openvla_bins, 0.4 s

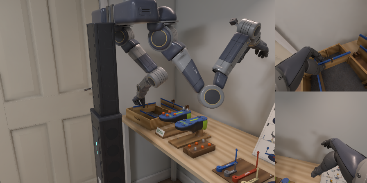R 525 -164 1108, 0 63 78, 89 -35 28, 96, tips 15 -12 123, 21 106 124, 4 106 125, -13 107 122, -28 104 102. L 39 110 1760, 29 83 48, 57 25 -78, 0, tips 17 -39 124, 25 -53 125, 7 -53 125, -10 -43 56, -22 -42 51. Base. Camera 664, -4 -96 -26

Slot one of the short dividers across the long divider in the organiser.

128 128 128 128 128 128 255 128 128 128 128 128 128 128 128 128 128 128 128 128 128 128 128 136 130 128 128 128 0 128 128 128 128 128 128 128 128 128 128 128 128 128 128 128 128 128 128
